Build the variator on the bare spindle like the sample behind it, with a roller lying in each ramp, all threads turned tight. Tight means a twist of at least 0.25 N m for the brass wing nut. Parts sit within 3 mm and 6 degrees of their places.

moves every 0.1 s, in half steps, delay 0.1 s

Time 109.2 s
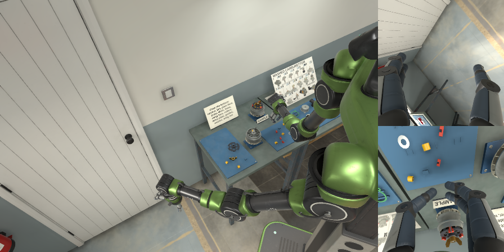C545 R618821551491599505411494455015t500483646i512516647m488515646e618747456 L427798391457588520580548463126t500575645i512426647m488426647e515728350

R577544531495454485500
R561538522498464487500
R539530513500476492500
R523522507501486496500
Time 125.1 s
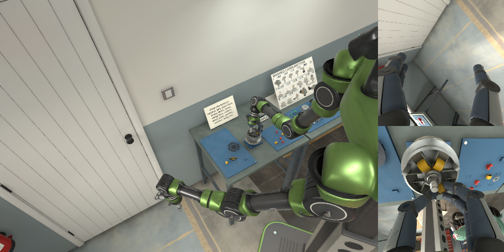C545 R574818520524596486584487553007t500487645i512513647m488509645e607745458 L427798391457588520580548463126t500575645i512426647m488426647e515728350

Rt500504499
Rt500503499i500496499
Rt500501500i500499500
Rt500499500i500501500m500502500
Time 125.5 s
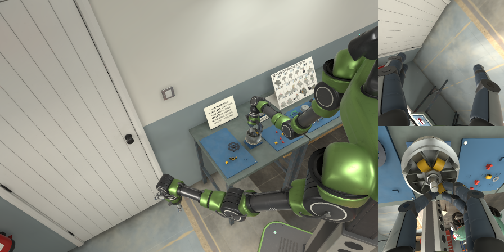C545 R574818520524596486584487553006t500487645i512513647m488508645e607745458 L427798391457588520580548463126t500575645i512426647m488426647e515728350

Rt500497500i500502500m500503500
Rt500497500i500502500m500504500
hold
Rm500503501
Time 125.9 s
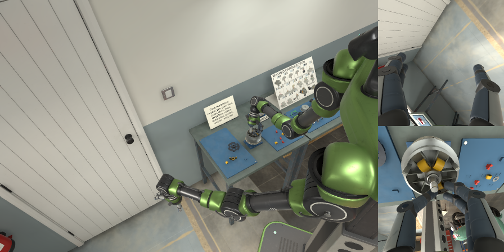C545 R574818520524596486584487553012t500485646i512515647m488512645e607745458 L427798391457588520580548463126t500575645i512426647m488426647e515728350

Rt500499500m500503501
R501496499
R501482499
R501468499501502501500
R510458495500510503500m500501500
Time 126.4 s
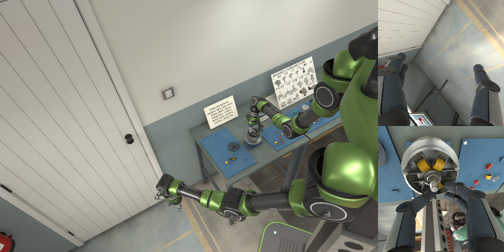C545 R574816520524596486584487553014t500484646i512515647m488514646e607745458 L427798391457588520580548463126t500575645i512426647m488426647e515728350

R521460495502524504500
R542474492505548507500
R562492491509572508500
R580512486513594509500
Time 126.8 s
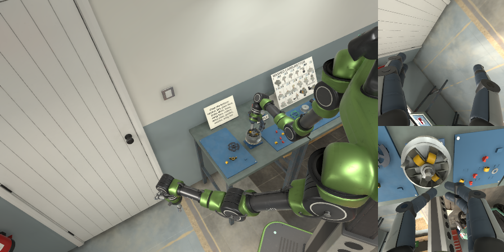C545 R578811520518597484593489535014t500484646i512515647m488515646e612749451 L427799391457588520580548463126t500575645i512426647m488426647e515728350

R591526485518610510500
R595538480520616507500
R594546482523618504500
R585552482521608500500
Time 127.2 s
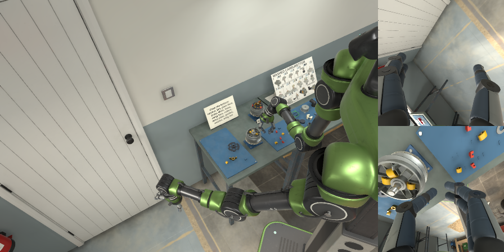C545 R594816517502599487595494468014t500484646i512515647m488515646e620753430 L428798391457588520580548463126t500575645i512426647m488426647e515728350

R576556484520596496500
R560556489515574495500
R545554492511554494500
R528546496507534495500
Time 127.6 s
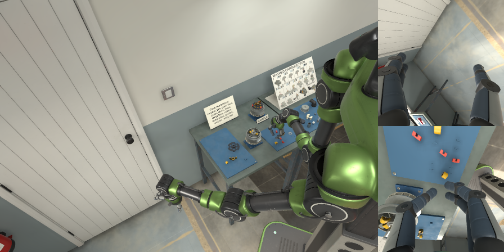C545 R606826515498600497563499422014t500484646i512515647m488515646e621753418 L427798391457588520580548463126t500575645i512426647m488426647e515728350

R515534498
R507520498501508499500
R503508497501502499500
hold
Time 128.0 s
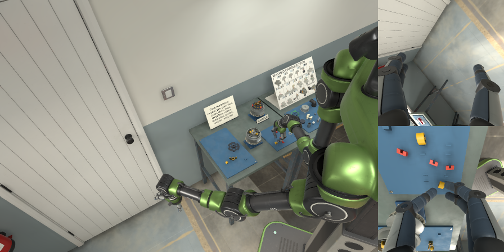C545 R609831515500600499553500415014t500484646i512515647m488515646e621753417 L427798391457588520580548463126t500575645i512426647m488426647e515728350

hold
hold
hold
hold
R501512499t500497500i500503500m500503500
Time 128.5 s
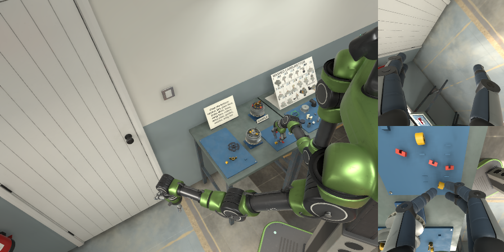C545 R609831515500600500553500415014t500484646i512515647m488515646e621753417 L427798391457588520580548463126t500575645i512426647m488426647e515728350

R501524499
R501534499500502500500
R501538499
R500534500
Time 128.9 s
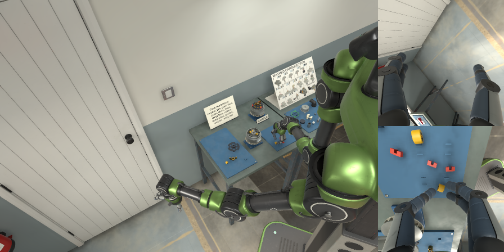C545 R609837515500600500553499415020t500481646i512518647m488518646e621753418 L427798391457588520580548463126t500575645i512426647m488426647e515728350

R500526500
R501514499
hold
hold
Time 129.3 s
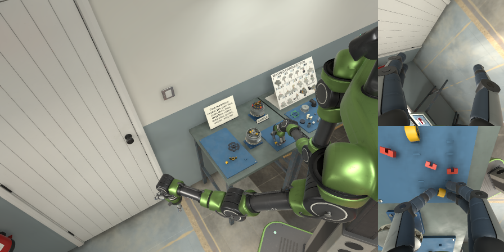C545 R609841515500600500553500415020t500481646i512518647m488518646e621753420 L427798391457588520580548463126t500575645i512426647m488426647e515728350

hold
Rt500505500i500494500m500496500
hold
Rt500505500i500494500m500496500
Rt500504500m500495500
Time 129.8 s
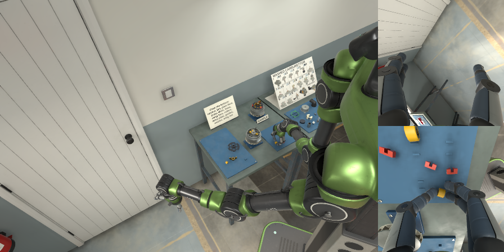C545 R609841515500600500553500415012t500485646i512513647m488515646e621753419 L427798391457588520580548463126t500575645i512426647m488426647e515728350

Rt500504499i500497499m500498500
Rt500502500i500499500m500497500
Rt500503499i500497499m500498499
Rt500505498i500495498m500495498
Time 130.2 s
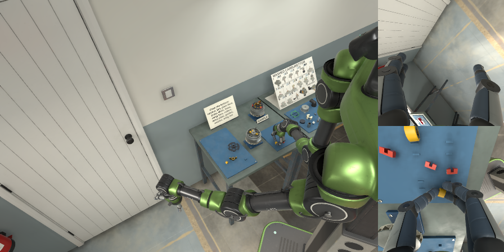C545 R609841515500600500553500415008t500487646i512511647m488513647e621753419 L427798391457588520580548463126t500575645i512426647m488426647e515728350

R501492499i500496498m500496498
R501478499i500497499
R496458502500498500500t500503499i500499500
R488434505501496499500
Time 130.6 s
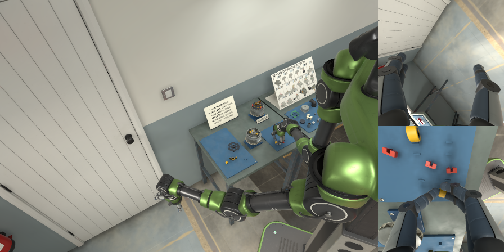C545 R609837515500600500553500415005t500489645i512507645m488514646e621753418 L427798391457588520580548463126t500575645i512426647m488426647e515728350

R468418512503490494500
R446412519502482489500
R425416527502476483500
R411426533505472480500
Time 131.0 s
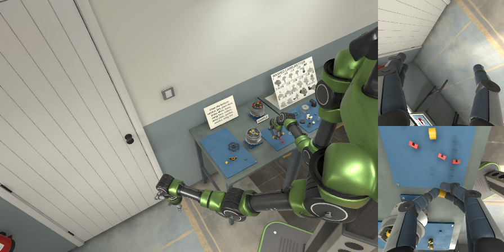C545 R600823518507600501561497421005t500488645i512507645m488514646e621753419 L427798391457588520580548463126t500575645i512426647m488426647e515728350

R403440537506470478500t500502500
R401452535507468480500
R410464532506470481500i500501501
R424476526506474484500t500502499m500497499
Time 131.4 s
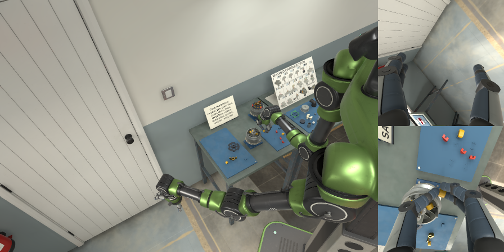C545 R583813525519598508574491433005t500488646i512507645m488514646e618753429 L427798391457588520580548463126t500575645i512426647m488426647e515728350

R442488520505480488500t500501499
R461498514504486493500i500501500m500498499
R478502507503492497500i500501500m500498500
Rt500501500
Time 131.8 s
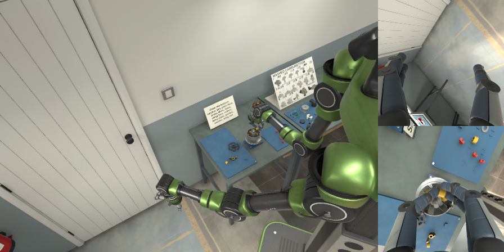C545 R575812528524596513580488441006t500488645i512508646m488514646e615753434 L427798391457588520580548463126t500575645i512426647m488426647e515728350

Rt500502500m500497499
Ri500499500m500496499
hold
Rm500497499
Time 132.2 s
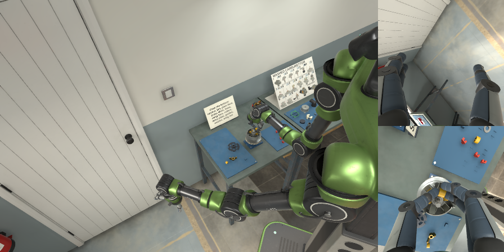C545 R574813528524596513580488441006t500488646i512508646m488513647e615753434 L427798391457588520580548463126t500575645i512426647m488426647e515728350

Rt500501499i500501500
Rm500498499
hold
Rt500501500
Rt500502500m500497499
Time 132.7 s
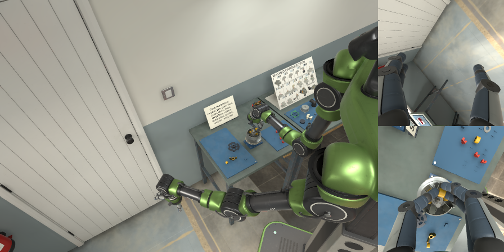C545 R574813529524596513580488441007t500487645i512509646m488514647e615753434 L427798391457588520580548463126t500575645i512426647m488426647e515728350

Ri500499500m500496499
R501502499t500503499
R503506497t500502499m500497499
R503512497503500500500m500498499
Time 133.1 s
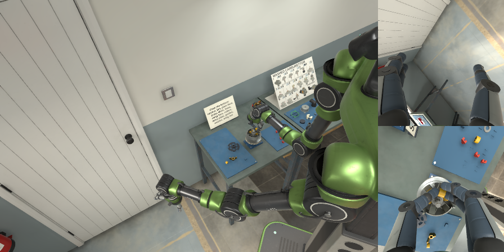C545 R574813528524596513580488441006t500488646i512508646m488513647e615753434 L427798391457588520580548463126t500575645i512426647m488426647e515728350

R503514497t500501499i500501500
R503516497t500501500
R503512497
R501510499m500497499
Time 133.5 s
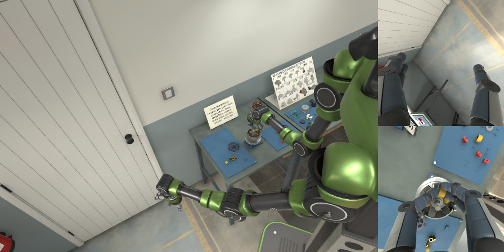C545 R574816528524596514580488441007t500487646i512509646m488513647e615753433 L427798391457588520580548463126t500575645i512426647m488426647e515728350

Rt500502499i500499500
hold
Rt500501499i500499500m500498499
Ri500501500m500498500
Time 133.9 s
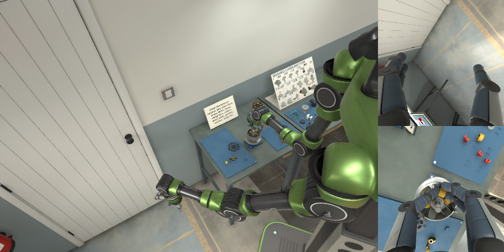C545 R574817528524596514580488441006t500487645i512508646m488513647e615753434 L427798391457588520580548463126t500575645i512426647m488426647e515728350

Rt500501500i500501500
Rt500501500m500499500
Ri500499500m500500499
Rt500499500i500501500m500501500
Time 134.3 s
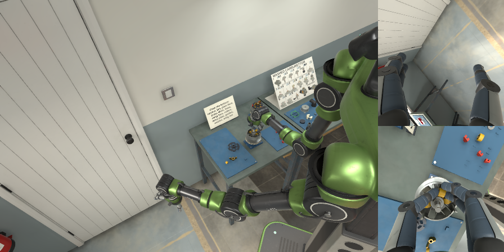C545 R574817528524596514580488441007t500487646i512509646m488514647e615753434 L427798391457588520580548463126t500575645i512426647m488426647e515728350

Rt500497500i500503500m500503500
Rt500496500m500503500
Rt500497500i500504500
Ri500504500m500499500
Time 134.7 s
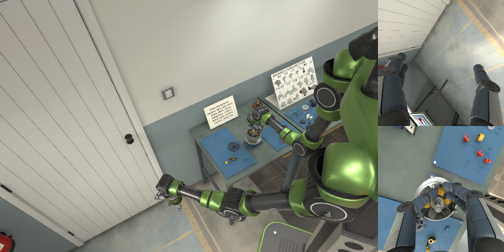C545 R574817528524596514580488441013t500484646i512512646m488517647e615753434 L427798391457588520580548463126t500575645i512426647m488426647e515728350

Rm500499500
R501490499
R501476499
R507466498499490501500
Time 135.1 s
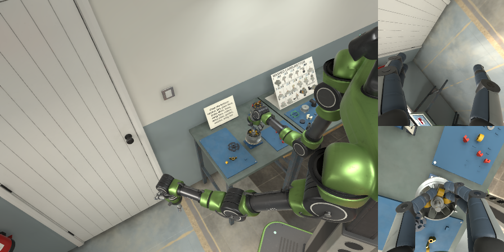C545 R574815528524596514580488441015t500483646i512515646m488516647e615753433 L427798391457588520580548463126t500575645i512426647m488426647e515728350

R517464499499474501500
R531474498496448504500
R547488502495420506500
R558500504492398506500
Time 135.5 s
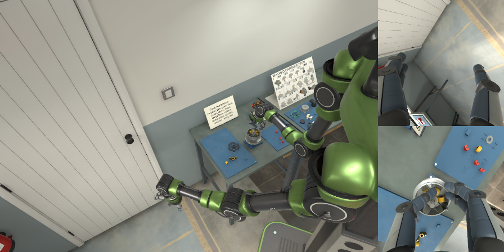C545 R579811528518597518593489465015t500483646i512515646m488516647e617753432 L427798391457588520580548463126t500575645i512426647m488426647e515728350

R564508506492384506500
R564512506490380505500
R563514508492378503500
R563518511492380500500
